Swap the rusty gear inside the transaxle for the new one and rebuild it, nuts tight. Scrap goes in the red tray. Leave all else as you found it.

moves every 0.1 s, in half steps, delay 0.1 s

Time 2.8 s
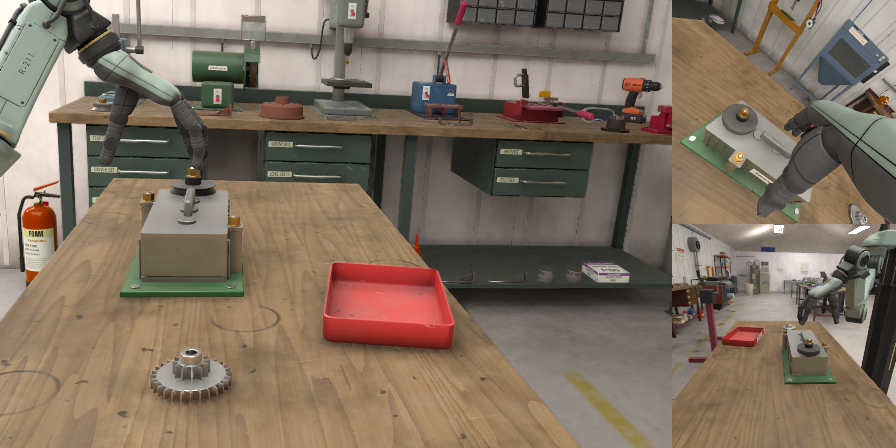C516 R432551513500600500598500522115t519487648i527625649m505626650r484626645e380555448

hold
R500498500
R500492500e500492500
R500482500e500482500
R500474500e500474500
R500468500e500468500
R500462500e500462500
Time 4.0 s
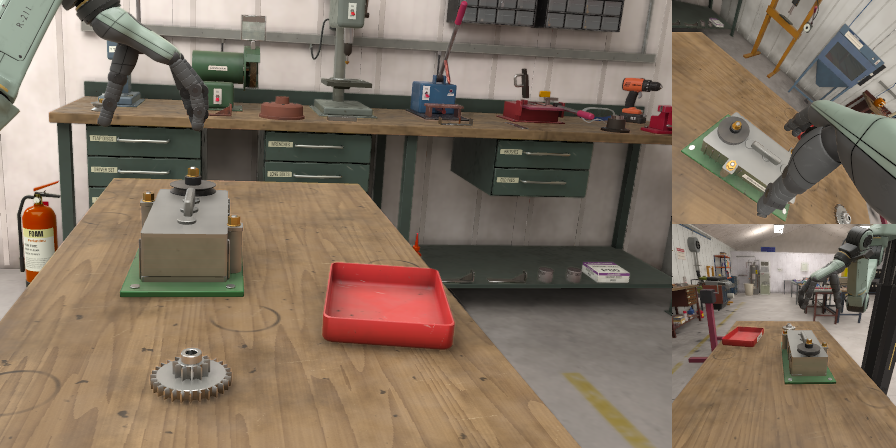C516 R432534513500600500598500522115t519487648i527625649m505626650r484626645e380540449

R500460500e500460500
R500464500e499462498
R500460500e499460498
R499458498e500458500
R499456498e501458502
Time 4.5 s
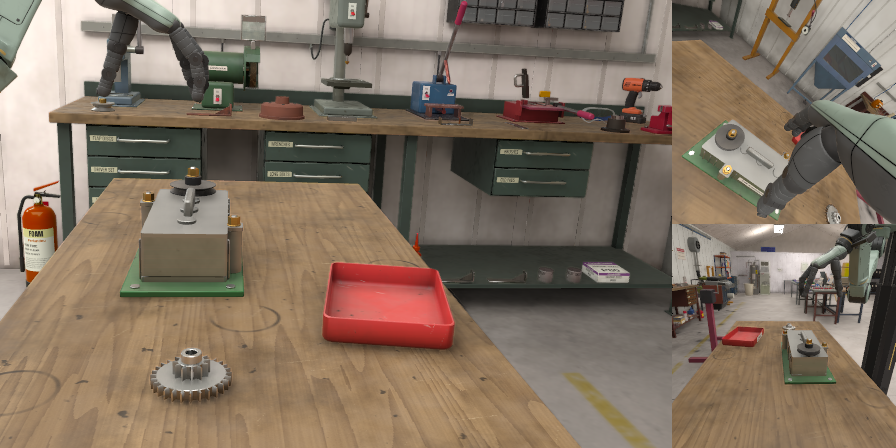C516 R432523514500600500598500522115t519487648i527625649m505626650r484626645e380528449

R500462500e500462500
R500464500e499462498
R500460500e499460498
R500454500e501456502
R500456500e501458502
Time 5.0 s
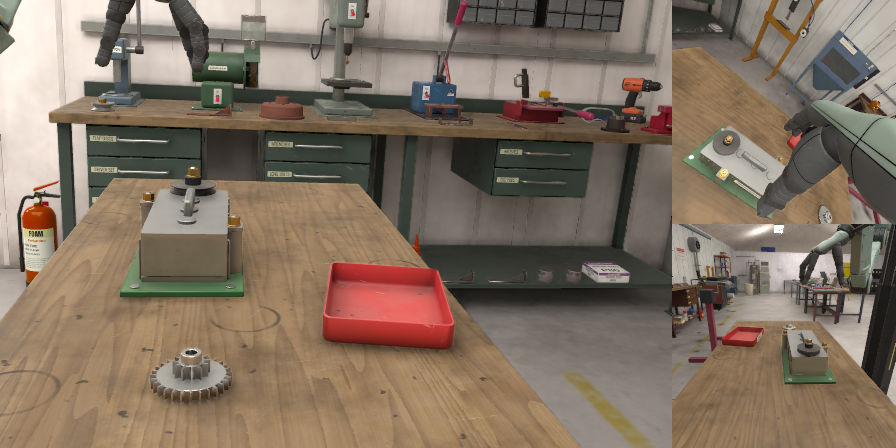C516 R432512513500600500598500522115t519487648i527625649m505626650r484626645e380517449

R500462500e500462500
R500464500e499464498
R500460500e500460500
R499460498e499460498
R499458498e500458500
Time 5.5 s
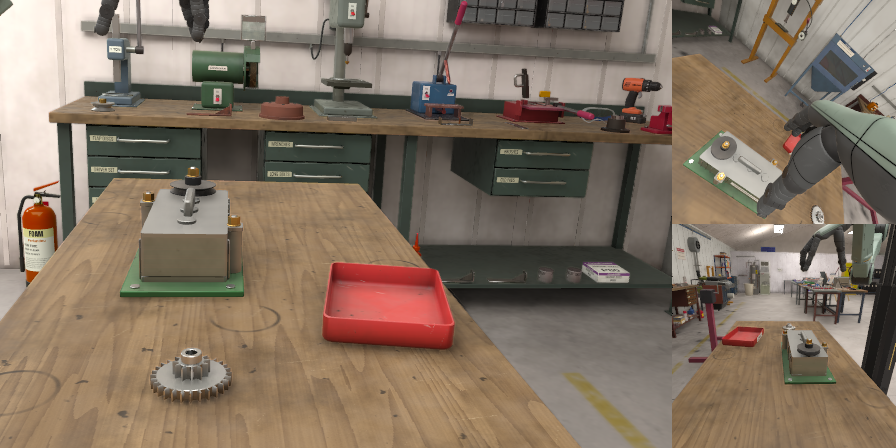C516 R432501514500600500598500522115t519487648i527625649m505626650r484626645e380506449

R500458500e500458500
R500458500e500458500
R500458500e500458500
R500458500e500460500
R500460500e500462500
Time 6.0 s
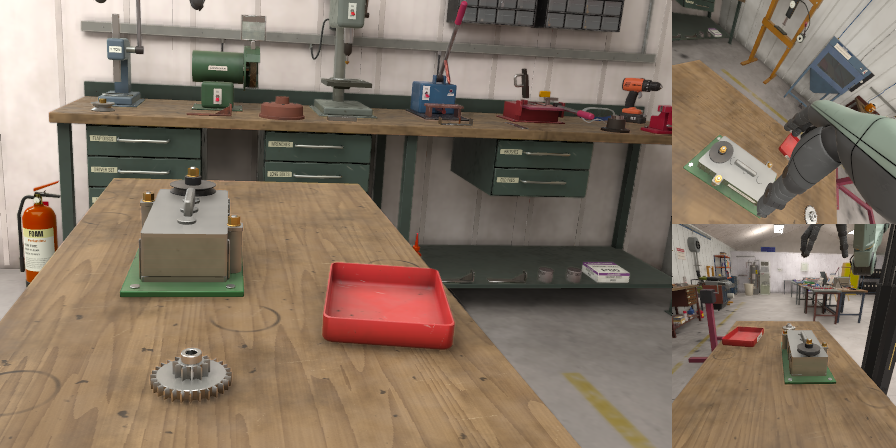C516 R432489513500600500598500522115t519487648i527625649m505626650r484626645e380495449

R500462500e500462500
R500462500e500462500
R500462500e500462500
R499466498e499464498
R499474498e498468494
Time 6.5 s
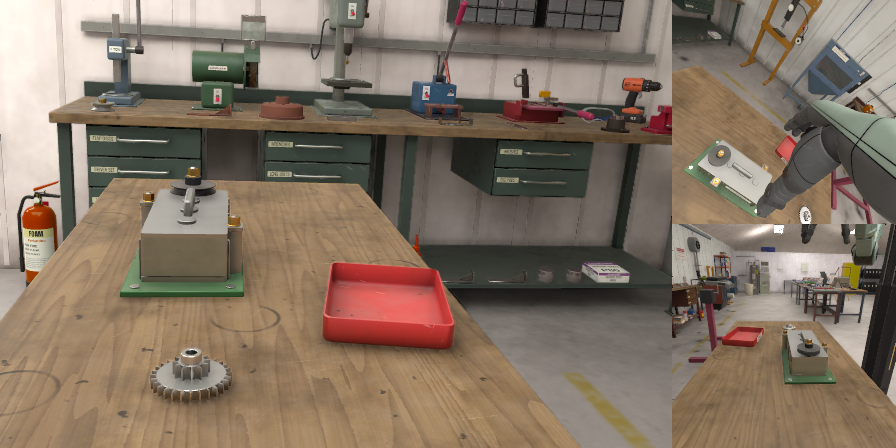C516 R432478514500600500598500522115t519487648i527625649m505626650r484626645e380484449

R500482500e498478494
R500490500
hold
hold
hold
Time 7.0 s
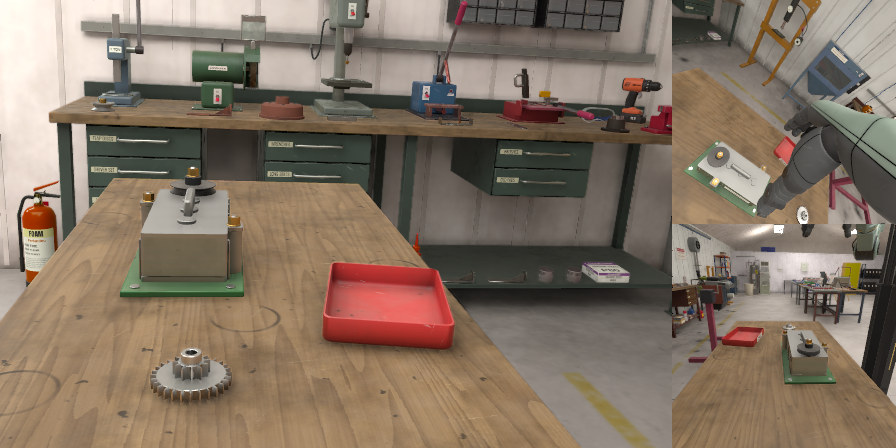C516 R432475513500600500598500522115t519487648i527625649m505626650r484626645e380479448

hold
hold
Ri499500500m500492500r500498500
Ri496500500m500469494r500477500
Ri494500499m501440472r501439484
Ri494500499m502439447r502428449
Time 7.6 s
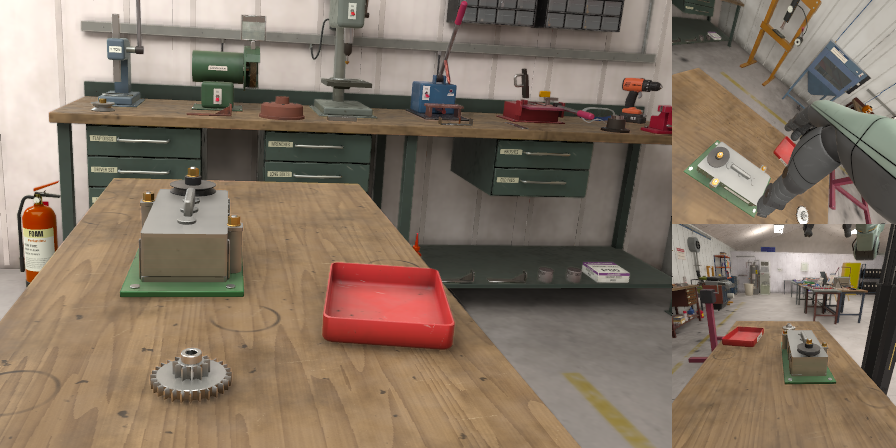C516 R432474513500600500598500522108t519487648i525625649m505603647r484610646e380479448

Rm503463453r502452438
Rr502484454
Rm501497492r501499486
Rm500499494r501500495
hold
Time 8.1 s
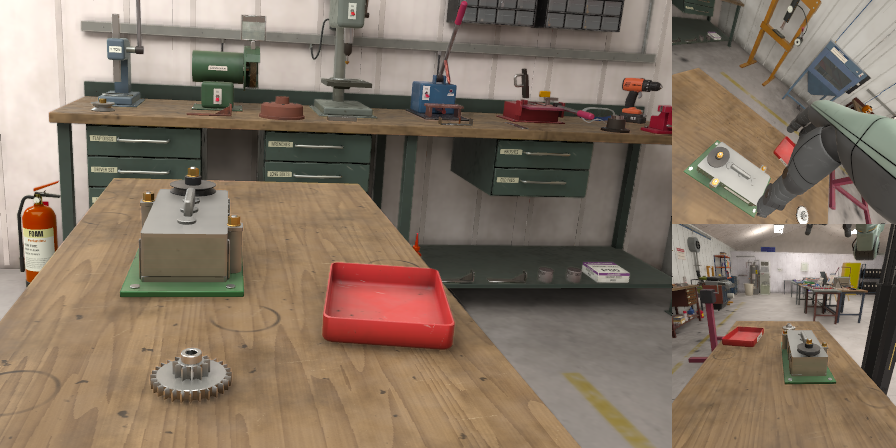C516 R432474513500600500598500522083t519487647i520625648m508552594r487548583e380479448

hold
hold
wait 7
R503508503500496500500t500502501i499492502
R504520507500490500500t500505501i500488502
R506540513500482500500t500508501i500486501
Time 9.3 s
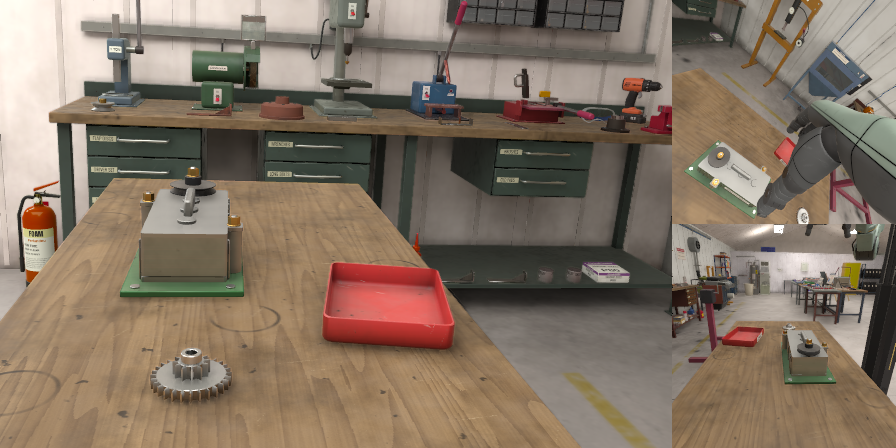C516 R432476514500600500597500524080t520488648i519620649m508552590r487548580e380479448

R510558520500478500500t500510501i500489500
R512580530500476500500t500510501i500490500
R516594535502476499500i500490500
R516604537502476499500t500504499i500489500
R515604539502478499500t500503498i500489500
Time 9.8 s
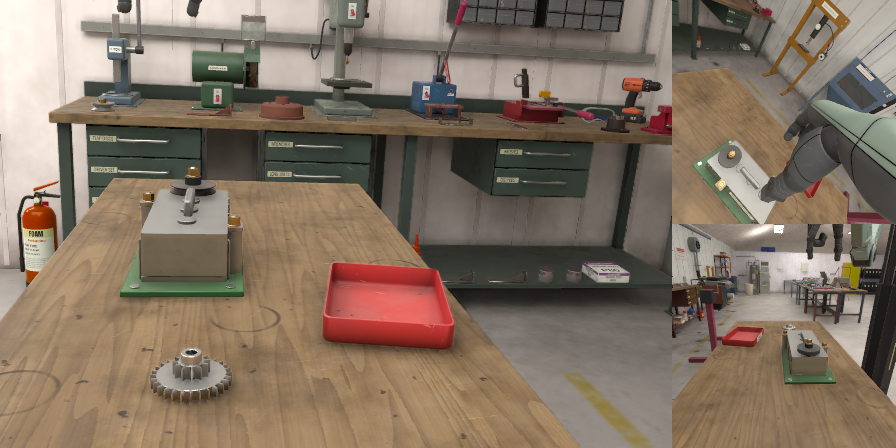C516 R435495522500600499590500544056t520502650i520601650m508552590r487548580e380486442

R515602539502478499500t500506499i500489500
R516604537502476499500t500509499i500489500
R516604537502476499500t499510500i500489500
R516604537504476499500t500511500i501490500
R516602537504476499500t500511500i500495500
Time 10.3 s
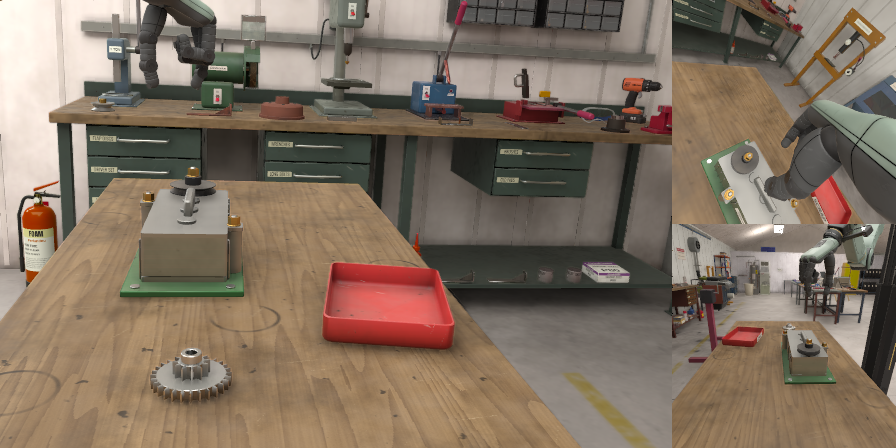C516 R439524532500600499578501563037t519513649i520584650m508552590r487548580e380490437

R516600537502478499500t500511500i500497500
R515588533502480499500t500511500
R512572528504484499500t500511500
R507550519504488499500t501503499i501494499m500500499r500500499
R505530511t501514496i502482495m500500497r500500497
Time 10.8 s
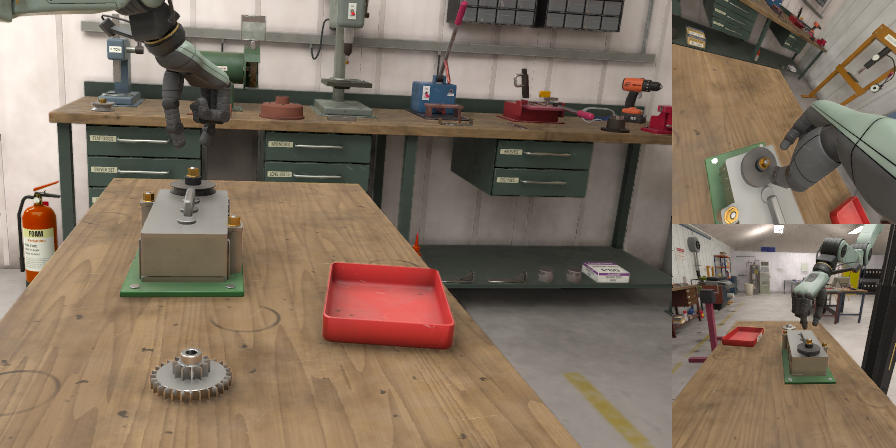C516 R443547541500600499565501576018t519529649i520580650m508552590r487548580e385485440

R504512505501496498500t500501500i500501500m500501500r499500500
Rt499501501i499506501m500500501r500500501
R500500500t500500501i500503501m500500501r500500501
Rt501515496i502485495m500500496r500500497
Rt500501500i500501500m499500500r499500500
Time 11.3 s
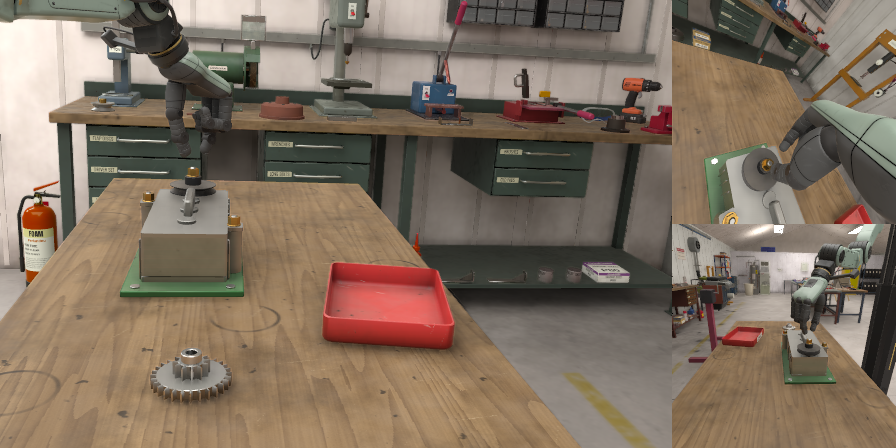C516 R443550542501600500563500578010t520534648i521575649m508552589r487548580e386483442

R501500498t499496501i498508502m500500501r500500501
R503500497501502502500i498512503 B500500501
Rt500496501 B500500502
R504498499 B500500503
R503500497 B500500504
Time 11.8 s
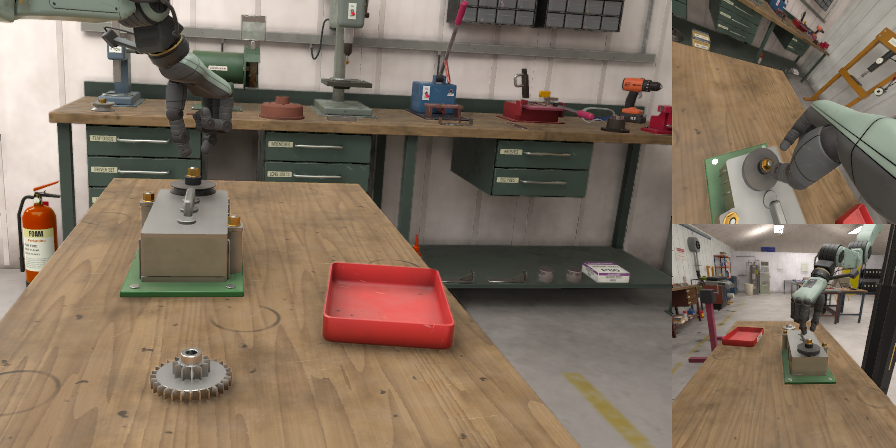C516 R443550542500600500563500577013t519533648i520579650m508553589r487548580e386483442

R505500495 B500500505
R509500494499502498500 B500500506
R512498492 B500500506
R512500491500502500500 B500500507
R516500489 B500500508
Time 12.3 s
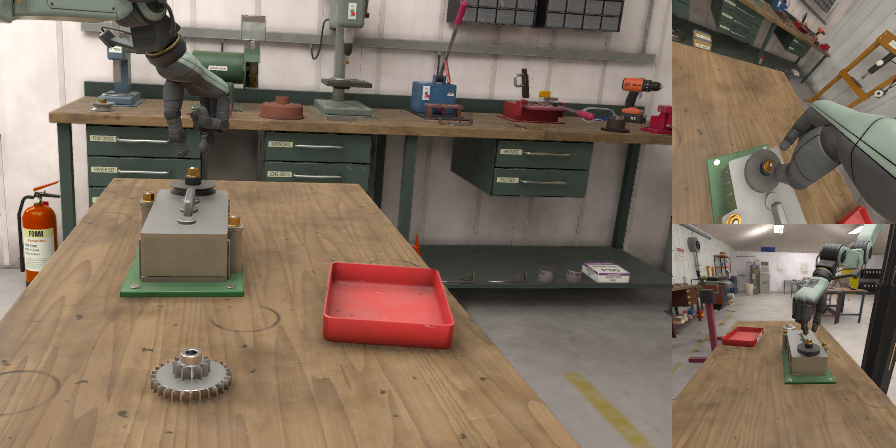C516 R442550543501600500563500578014t519533649i520579650m508553589r487548580e385483442

R516500489500502500500 B500500509
R517498487500504500500 B500500509
R521500484500504500500 B500500510
R524500483500504500500 B500500510
R524500483500504500500 B500500511
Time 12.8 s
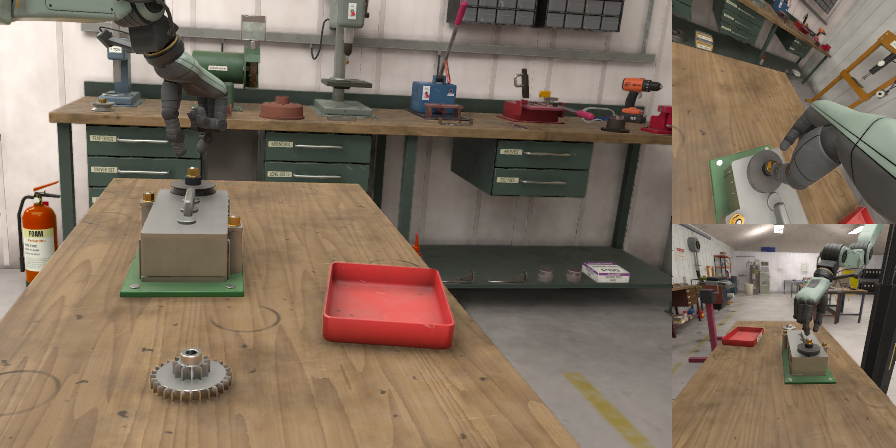C516 R441550544500600500562500578014t519533649i520579650m508553589r487548580e384484442

R526500482500504500500 B500500512
R528498482500504500500 B500500513
R528498482500506500500 B500500514
R530500479500506500500 B500500514
R533500477500506500500 B500500515
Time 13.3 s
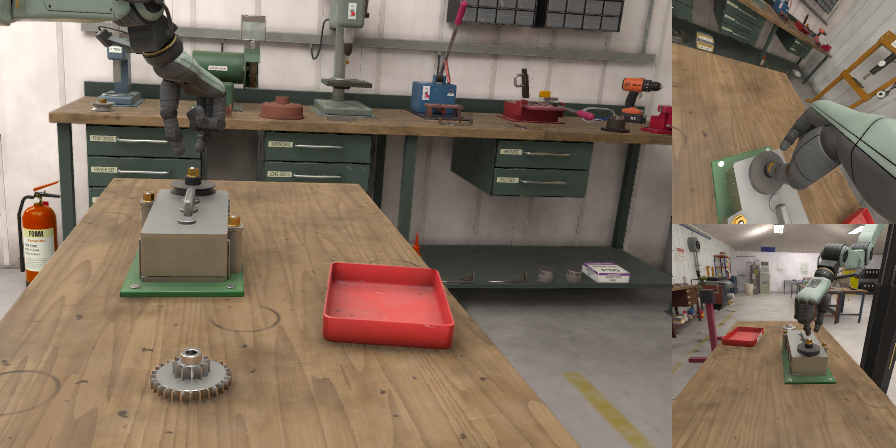C516 R440550545500600500562500579014t519533649i520579650m508553589r487548580e384485443

R537500475500506500500 B500500516
R535500476500506500500 B500500516
R538500473499506498500 B500500517
R540500471499506498500 B500500517
R540500472500506500500 B500500518
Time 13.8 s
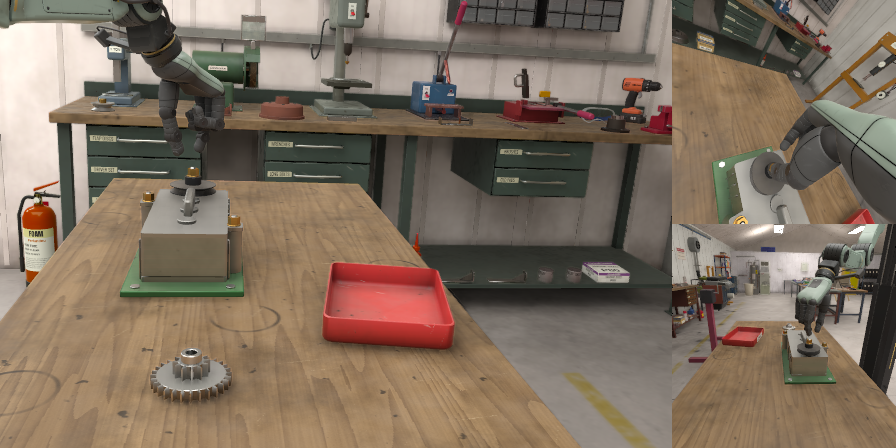C516 R440550545500600500561500579014t519533649i520579650m508553589r487548580e383486443

R544500471500508500500 B500500518
R544500470500508500500 B500500519
R545500469500508500500 B500500520
R545500469500508500500 B500500521
R547498468500508500500 B500500521
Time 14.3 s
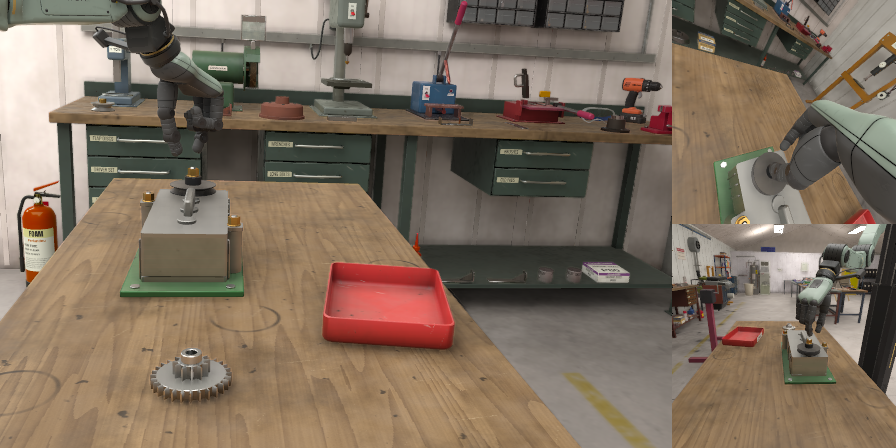C516 R439550545500600500561500579014t519533649i520579650m508553589r487548580e382487443

R549500466500508500500 B500500521
R553500465500508500500 B500500521
R553500465500508500500 B500500522
R554500463499508498500 B500500522
R552500463499510498500 B500500523
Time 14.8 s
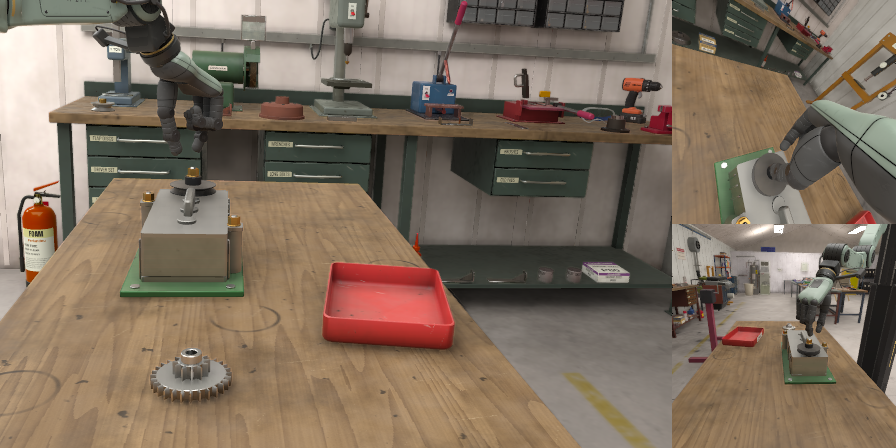C516 R439550546500600501561500579014t519533649i520579650m508553589r487548580e382488444

R554500463500510500500 B500500523
R556498462498510501500 B500500523
R556500462498508501500 B500500523
R558500461500508500500 B500500524
R558500461500510500500 B500500524
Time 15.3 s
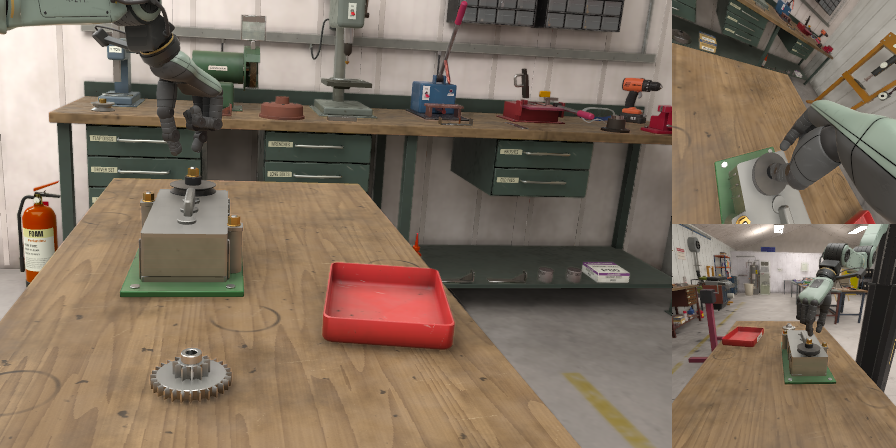C516 R439550545500600500561500580014t519533649i520579650m508553589r487548580e381488444

R558500461499510498500 B500500525
R557500460499510498500 B500500525
R559500459500510500500 B500500525
R561498458500510500500 B500500524
R563498458500510500500 B500500525
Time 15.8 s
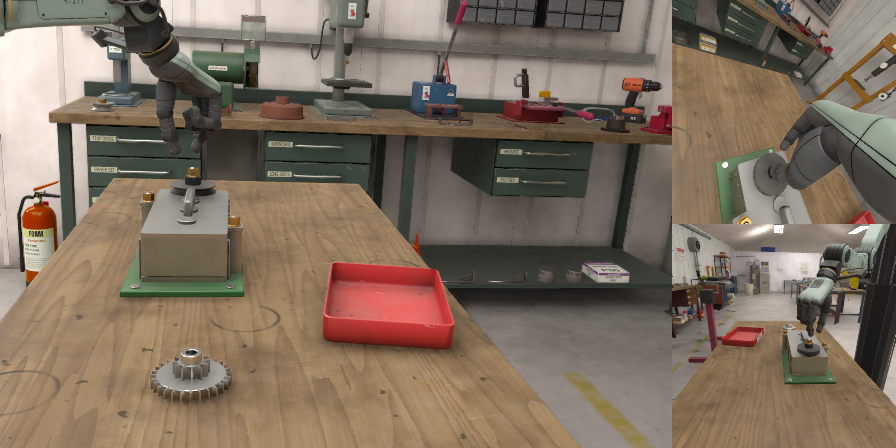C516 R439550546500600500561500579014t519533649i520579650m508553589r487548580e380489445

R561500458500510500500 B500500525
R559500459500510500500 B500500525
R559500459499512498500 B500500525
R561500458499512498500 B500500526
R561500458500510500500 B500500525
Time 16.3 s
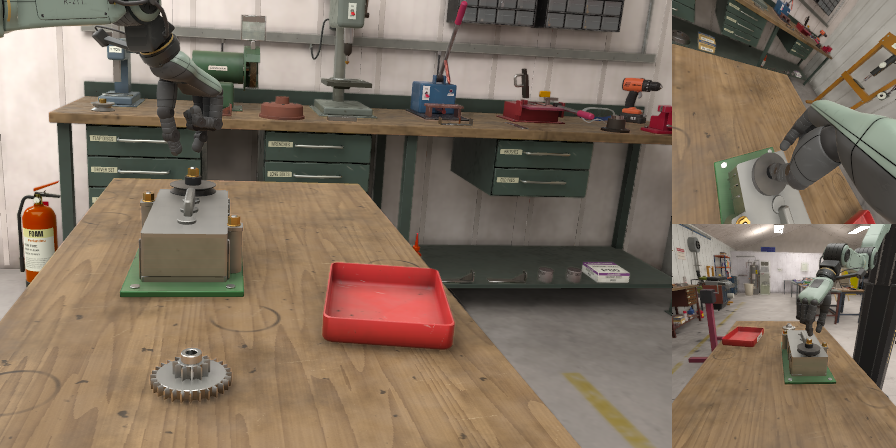C516 R439550546500600500561500579014t519533649i520579650m508553589r487548580e379490445

R563500456500510500500 B500500525
R563500456500510500500 B500500525
R561500458500510500500 B500500525
R561500458500510500500 B500500525
R561500458498510499500 B500500525
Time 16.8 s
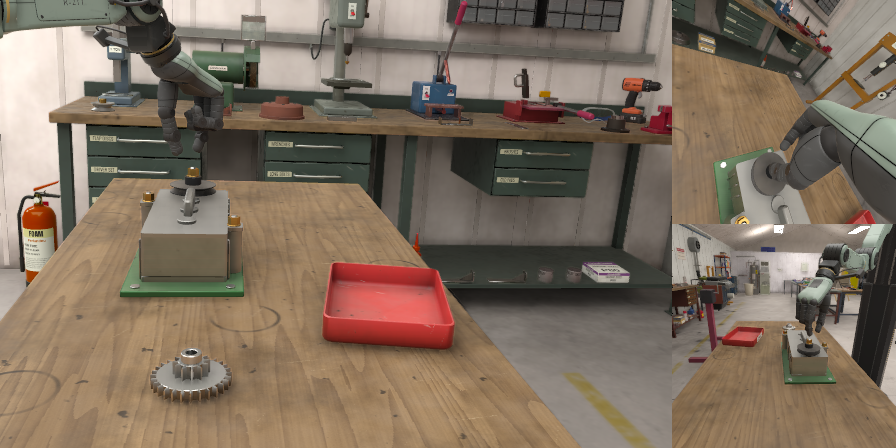C516 R439550545500600501561500579014t519533649i520579650m508553589r487548580e378490445

R561500458498510499500 B500500525
R561500458500510500500 B500500524
R559500457500510500500 B500500524
R559500459500510500500 B500500524
R559500459500510500500 B500500524
